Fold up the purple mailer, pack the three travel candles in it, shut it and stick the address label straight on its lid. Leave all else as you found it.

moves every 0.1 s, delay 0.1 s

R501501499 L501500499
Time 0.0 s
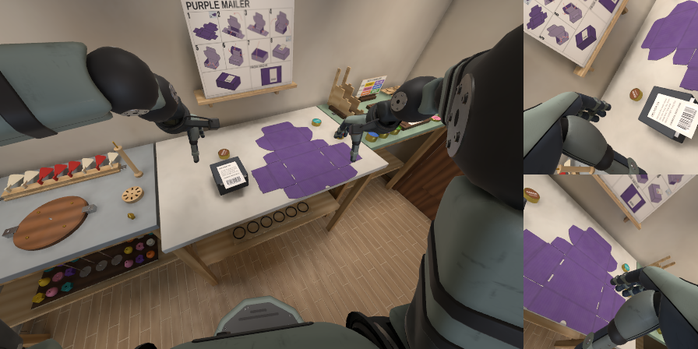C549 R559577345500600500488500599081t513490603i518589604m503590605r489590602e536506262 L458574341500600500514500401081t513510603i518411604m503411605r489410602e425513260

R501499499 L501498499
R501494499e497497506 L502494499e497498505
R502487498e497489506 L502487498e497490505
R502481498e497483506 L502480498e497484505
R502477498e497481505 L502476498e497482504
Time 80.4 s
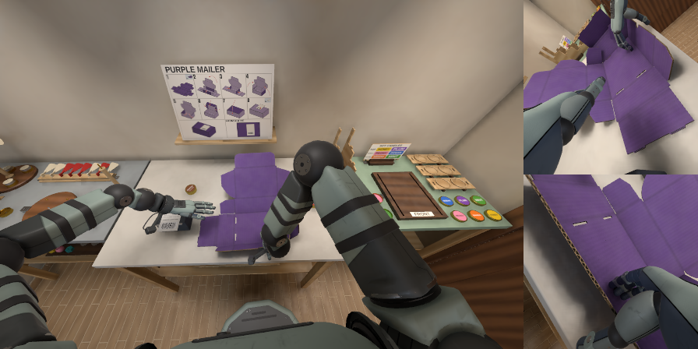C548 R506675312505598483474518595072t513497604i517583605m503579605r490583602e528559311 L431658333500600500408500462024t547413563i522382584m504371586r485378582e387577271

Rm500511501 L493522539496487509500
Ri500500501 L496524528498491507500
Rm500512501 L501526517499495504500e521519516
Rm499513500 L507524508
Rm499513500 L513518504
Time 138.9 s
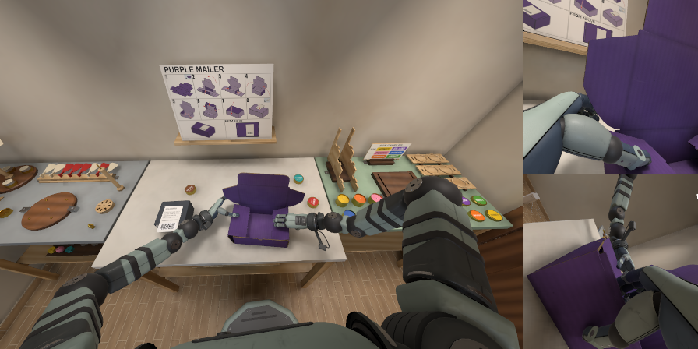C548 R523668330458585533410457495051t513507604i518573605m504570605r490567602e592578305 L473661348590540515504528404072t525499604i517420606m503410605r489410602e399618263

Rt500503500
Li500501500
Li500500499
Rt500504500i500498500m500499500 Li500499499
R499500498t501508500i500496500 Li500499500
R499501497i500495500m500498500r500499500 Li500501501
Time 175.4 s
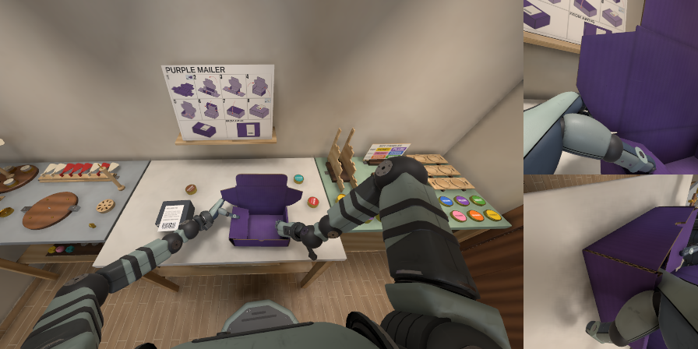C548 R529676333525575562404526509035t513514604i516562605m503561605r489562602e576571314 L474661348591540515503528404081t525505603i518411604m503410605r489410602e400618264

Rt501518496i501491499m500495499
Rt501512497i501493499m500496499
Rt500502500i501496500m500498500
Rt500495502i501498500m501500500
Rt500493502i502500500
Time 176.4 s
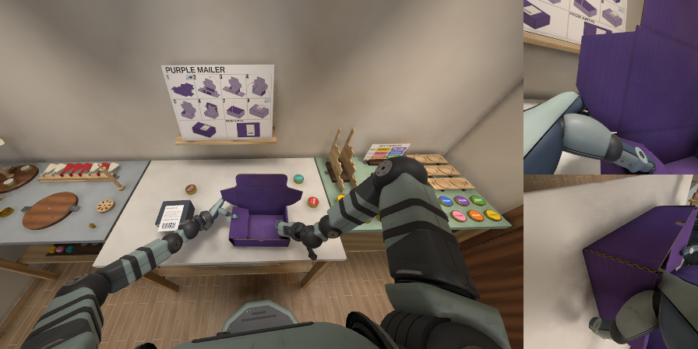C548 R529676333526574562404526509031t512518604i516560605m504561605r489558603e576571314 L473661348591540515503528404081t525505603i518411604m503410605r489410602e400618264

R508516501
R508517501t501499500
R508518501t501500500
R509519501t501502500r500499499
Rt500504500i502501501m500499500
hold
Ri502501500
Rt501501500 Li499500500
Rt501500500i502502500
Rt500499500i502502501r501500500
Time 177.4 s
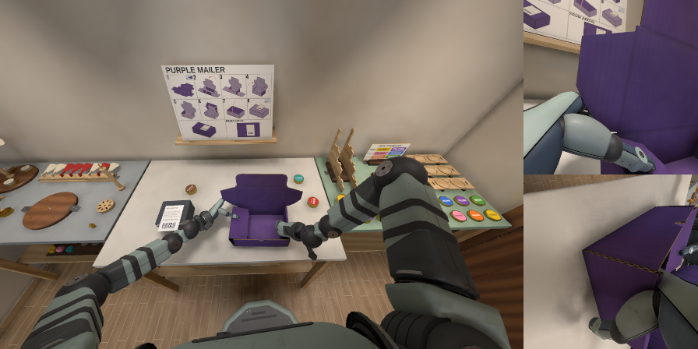C548 R529676333525575561404525509029t512519604i516560604m504560605r489557602e576571314 L474661348591540515503528404081t526505603i517410604m503410605r489410602e400619265

Li500501500
hold
Rt501501500
hold
hold
Rt500502500
Ri502501501
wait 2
Ri502502501
Rt501500500
hold
Rm500501500
Rt500501500
Li501499500
Rt500502500m500499500
Rt500503500i502501501
hold
Ri502501500
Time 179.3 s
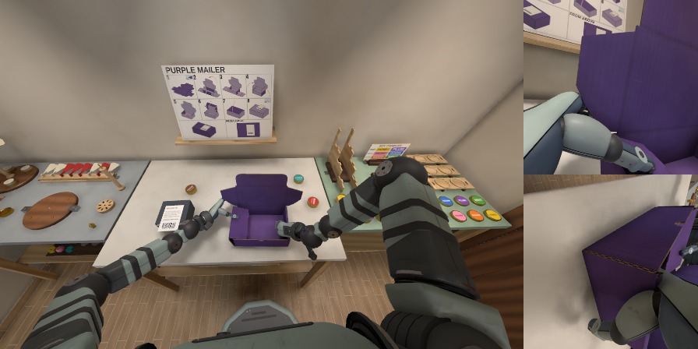C548 R529676333525575561404525509029t512518604i516560605m504560605r490557602e576571314 L473661348591540515503528404081t525505603i518410604m503410605r489410602e400619265

Rt501501500i502502500
Li500501500
Rt501500500
Ri502502501
hold
Rt500502500i502501501 Li499501500
Rt500503500 Li499502500
Li499503501
Rt500501500 Li500499500
Li501498500
Ri502502501 Li501497500
Rt501500500
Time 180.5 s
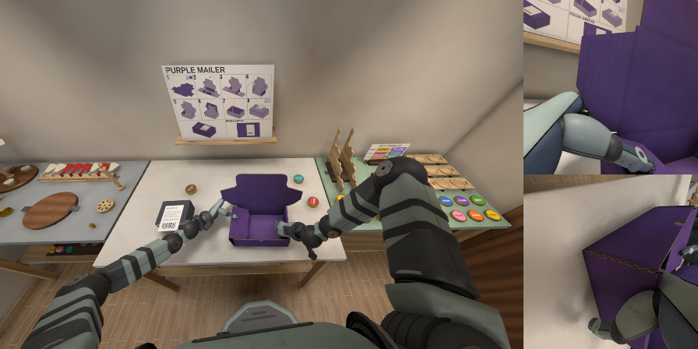C548 R529676333525575561404525509029t512518604i516560605m504560605r490557602e576571314 L473661348591540515503528404081t525505603i517412604m503410605r489410602e400619265

hold
Rr500501500
Rt500503500i502501501r499500500 L498503502t486496502m500503500r500503500
R508518501505499498500t501509499i502498500m500498499 L496495502t487496501i500499500m500505500r500505500
R507517502505499500500t501515497i502494499m500496499r500498500 L493488503t488497501m500505500r500505500
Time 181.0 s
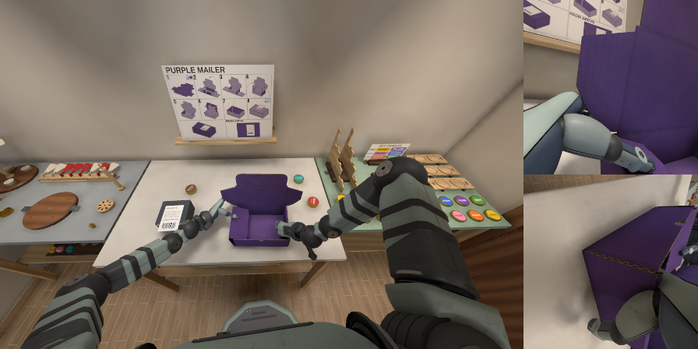C548 R529676333525575561404525509029t513518604i516560605m504560605r489558602e576571314 L473661348590540515503528404080t524505605i518412605m503412605r490412602e399618264

R507516501505500500500t501515496i501494499 L490485504m500505500r500505500
R507516501505500501500t501510497m500497499 L487486503501499501500t495501500i500502501m500501500r500504500
R506515501505499501500r500498500 L484491501501498500500t498489501i499510502m500503500
R506515501506499501500e505524498 L481494501501497500500t500472500i499518504m500508501
R506515502506499502500e505525498 L480496500500497500500t501458494i499524502m500512500
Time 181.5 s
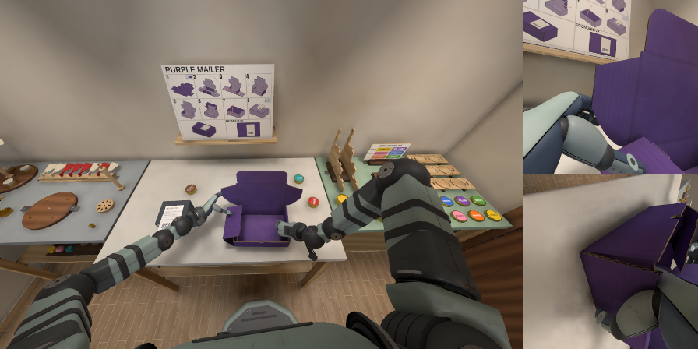C548 R528676332521577560402519509013t513531601i517557604m504557604r490555602e579572313 L466654348590541517505529404066t514497606i517419607m503418605r490418602e394613261

R506515502506499502500 L480496501500497500500t501468493i500517500m500510499
R505515502506499501500r500501500 L486498501t499515499i501496497m500505499r500510500
Lt498531502i501486497m500498500r500506500
Lt499532502i501484497m500493500r500501500
Rr500499500 Lt500519500i500488498m500491500r500494500
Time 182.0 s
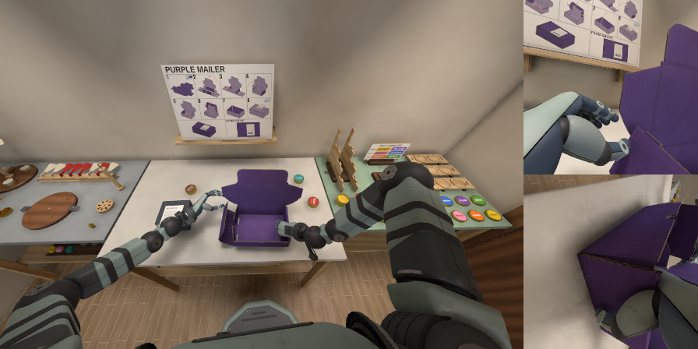C548 R528676332517578560401514510012t513531601i517555604m504556604r490556602e580573312 L459653349589540520508529405048t513489605i518428606m503427605r490425602e392611259

R501501501500500500500 Lm500494500
L501500501t500504500
R499501502r500501500 L501499500
Rt501507499i500494499m500495500r500498500
hold
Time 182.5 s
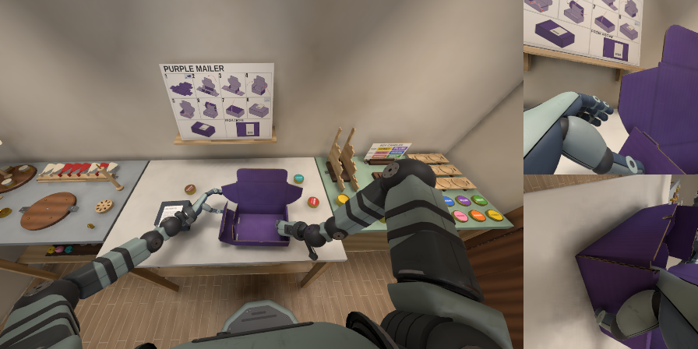C548 R527675331517579558401514510012t514531601i517555604m504556604r490555602e579572311 L459652348589540520508529405070t513502604i517419605m503420605r490419602e391610257

R501506498505499500500t500505499 L495496488501501501500
R501512497508499500500t500501500i501500500m499500500 L485488471503502503500
R502515496509499499500t499498501i500502501 L482485464506504506500
R503516495t499496501i500503501m500502501 L489488473509508509500
Rt500496501i500503501 L497492485511512510500
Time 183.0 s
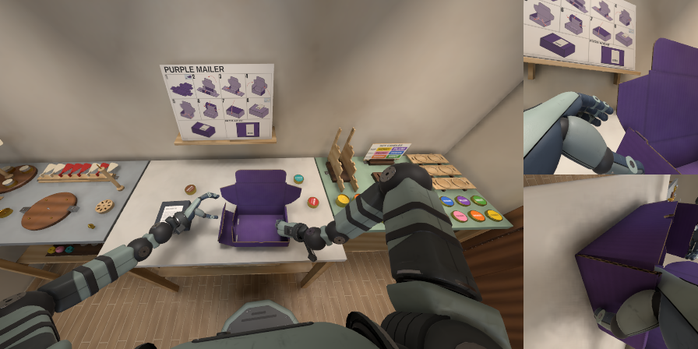C548 R527675332516576563401512510011t513530603i517553604m503553604r490553602e580575312 L453648338587545519503535406070t513502604i517419605m503420605r490419602e384604251

Rt500496501m500502500 L501494491511513511500
Rt500497501i500502500 L501495493511512511500
Rt500496501i500501500m500502500r500504500 L502495493511512511500
Rt500497501 L502495494511512512500
Rm500501501 L502495495509510510500
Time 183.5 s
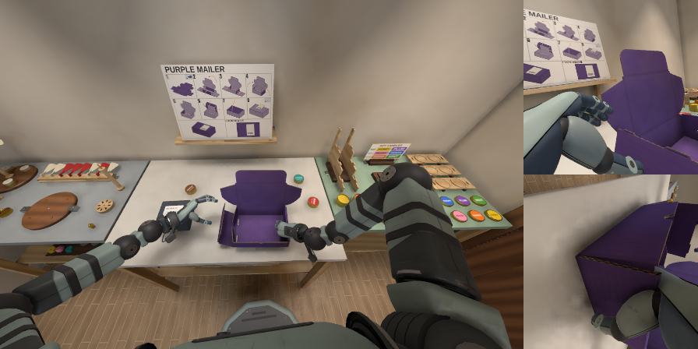C548 R527676332516578561401512510020t512523604i517556605m503555604r490554602e580574312 L453646333581557511477549416070t513502604i517419605m503420605r490419602e382599251

Rt501499501
hold
Rt501501500
R501500500500500500500t501502500
Rt501503500
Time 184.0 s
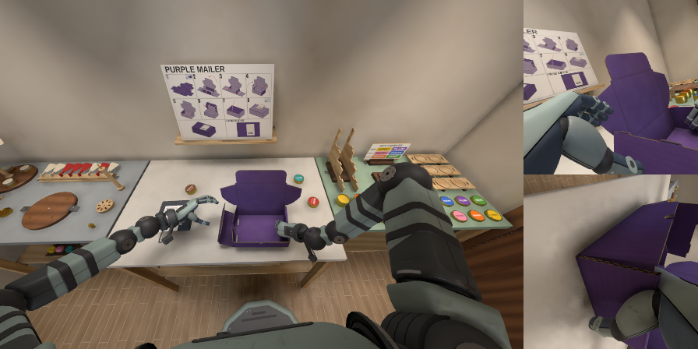C548 R527676332516578561401513510024t512520605i517556605m503556605r490557602e580574312 L453645332577563509466553422070t513502604i517419605m503420605r490419602e382597252

hold
hold
hold
R502506499505500499500t500501499 L501499497504504504500
R502509499506499499500 L502498496507507507500
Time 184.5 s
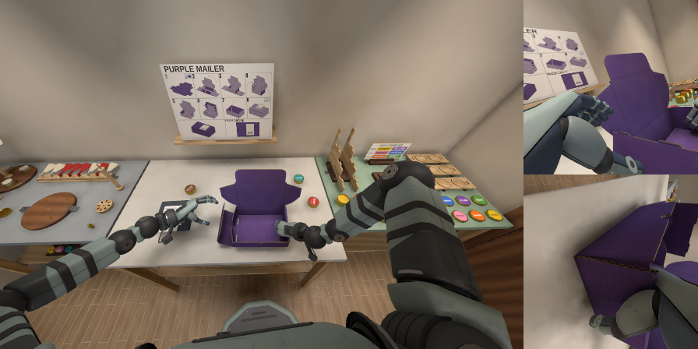C548 R527675331516579559401512510022t513522605i517556605m503556605r490557602e580573311 L453644331577563509466553422070t513502604i517419605m503420605r490419602e381596251

R504513498507499498500 L502496497508509508500
R505516498507499497500 L502497496508510508500
L502497496509510510500
L503497496510511511500
R505516499 L504496496510512512500
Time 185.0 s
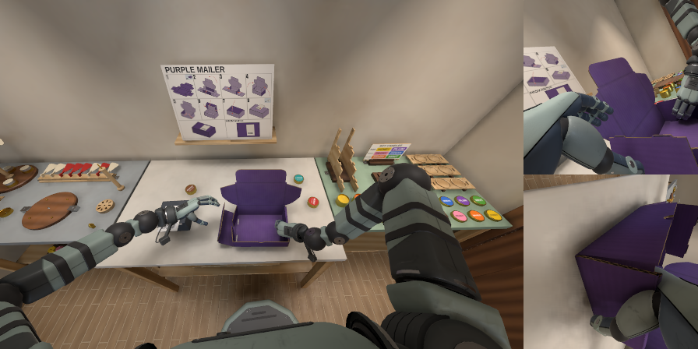C548 R527676332516577562401512510021t513522604i517556605m503556605r490557602e580574312 L453644329567574507445557439070t513502604i517419605m503420605r490419602e381592255

L506495495510512512500
L507495495510512512500
R504515499508499498500 L508495495510512512500
L509495496510512513500
L513495496509511514500
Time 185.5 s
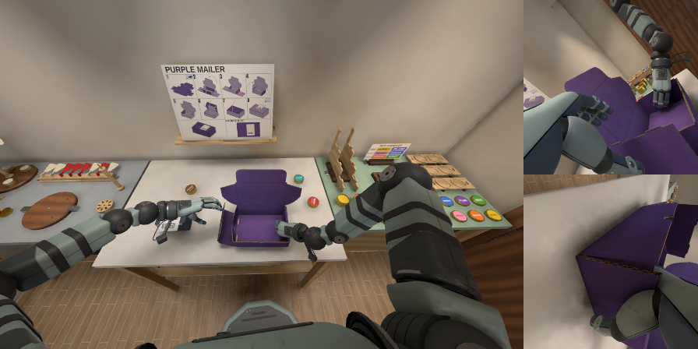C548 R527675332516578561401512510021t513522604i517556605m503556605r490557602e580574312 L455642327554584508424552461070t513502604i517419605m503420605r490419602e381587258

L521495498507510515500
L531495499505508516500
Rt500501501 L543495502503506518500e519491534
L553495504501505519500e530491545
L558496506500504519500
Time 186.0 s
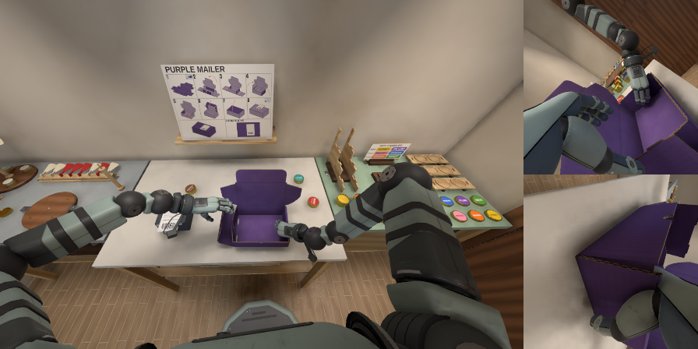C548 R527675332516578561401512510022t512522605i517556605m503556605r490557602e580574312 L469639327527596511406529481070t513502604i517419605m503420605r490419602e390580274

Rt501502500 L559499507500503518500
L558504509501502516500
L558509511501502514500e563493543
L557512512501502512500e566497535
Rt501502499 L555513511501502511500e567499527
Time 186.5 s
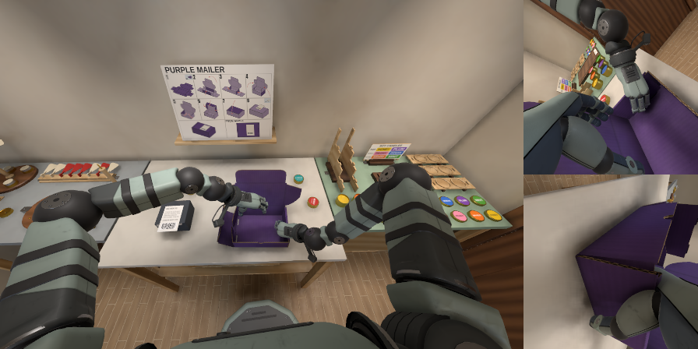C548 R527676331516578561401512510022t513522605i517556605m503556605r490557602e579574312 L497641332499599511401501486070t513502604i517419605m503420605r490419602e419575297

L548516510501502509500
L538521508501502507500
L522525505501501504500
L508527502
L501518501500500500500
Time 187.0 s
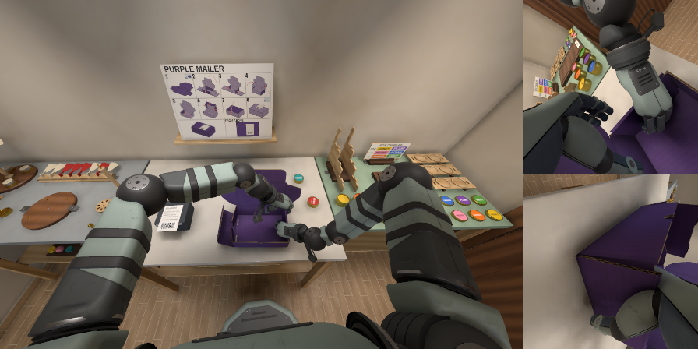C548 R526675331515577561401512510021t513523604i517556605m503556605r490557602e579574312 L515651336486598512401488488070t513502604i517419605m503420605r490419602e440577303

Rt500501500
hold
hold
L498504502496505501500
R504515502 L496508503492510501500
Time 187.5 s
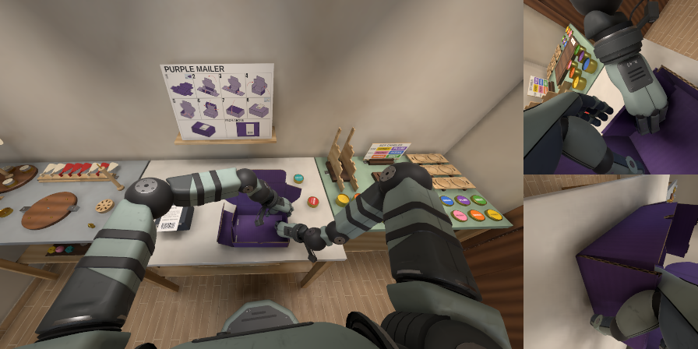C548 R526675331516577561401512510021t513523604i517556605m503556605r490557602e579574312 L515655336486598511401487491070t513502604i517419605m503420605r490419602e441578303

Rt500500501 L497509502493508501500
R505514502 L499508501496504501500
L500507500
Rt500501500 L500507500
R504513502 L499509500
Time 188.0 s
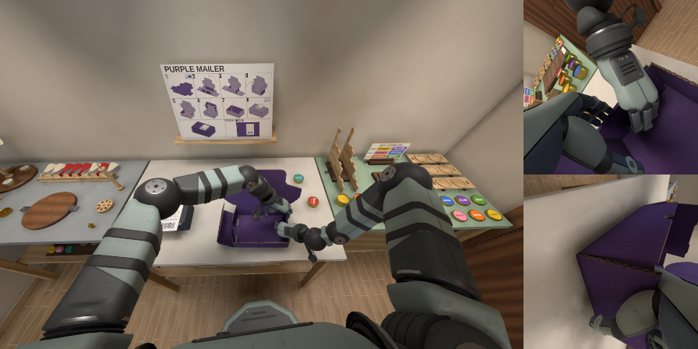C548 R527675332516577562401512510022t512522605i517557605m503556606r490557602e579574312 L515657337487599506401487500069t513502604i517419605m503420604r490419602e445579304

L498511500m500498501
Rt500502499 L498511500
Lm500496502
hold
Lm500495503
Rt501501500i501499501
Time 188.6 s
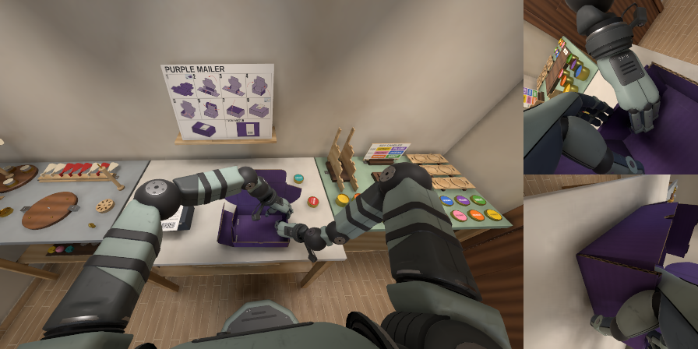C548 R527675332516577562401512510021t512523604i518557605m503557606r490557602e579574313 L515658337489599506401489500069t513502604i517419605m504422604r490419602e444580304

Lm499494503
Rt501500500m500498500r500499500 Lm499493503
Rt500501500i499497499m500499500r500495500 Lm499492502
Rt500507499i499493498m500497499r500493500 L497512500m499492502
Rt501513496i499490497m500496498 L497513500
Rt502516495i499489497m500495498r500497499
Rr500496499 L497512499
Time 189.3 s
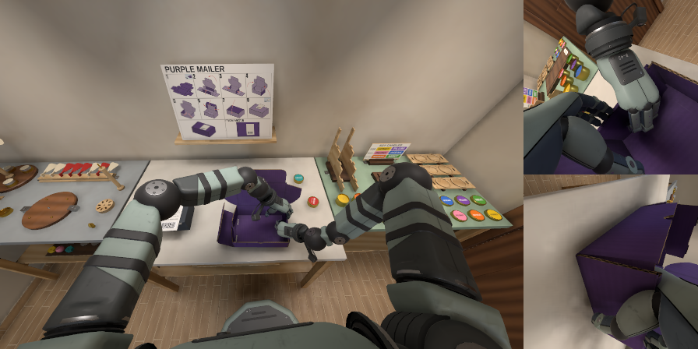C548 R527675332515577562401512509012t513530602i518554605m503555605r489553603e580574313 L515658337489599506401489500071t513502604i517419605m503418606r490419602e444580304

L497513499m499497501
Rr500497499 Li500501500
hold
Li501501501m499498501
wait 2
Lm500499501
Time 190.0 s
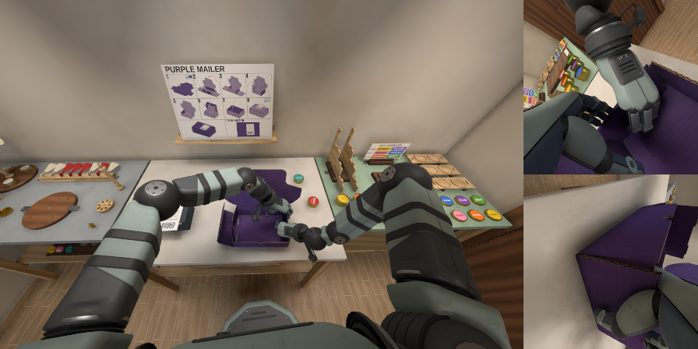C548 R527675332515577562401512509010t513531602i517554605m503554605r489552602e580574313 L515658337490599506401490500071t513502604i518419605m503418605r490419602e444580304

Li501502500
hold
Rt501512496i500488496m501496498
Rt503523489i500482493m501492497r501495498 Lm499500502
Rt504527486i500479491m501491496r501494498
Rt504526485m500491496 Li500502501
hold
Ri493485493
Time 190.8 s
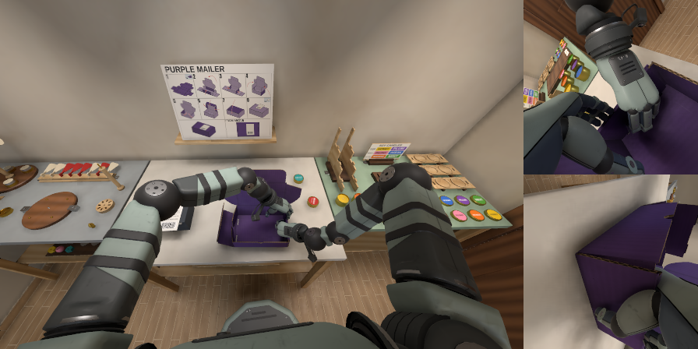C548 R526675332515576563401512510004t514532602i524549604m504550603r490550602e579574313 L515658337490599506401490500070t513502604i518420606m503419605r490419602e444580304

hold
Lm500500501
hold
Ri499483492 Li501501500
hold
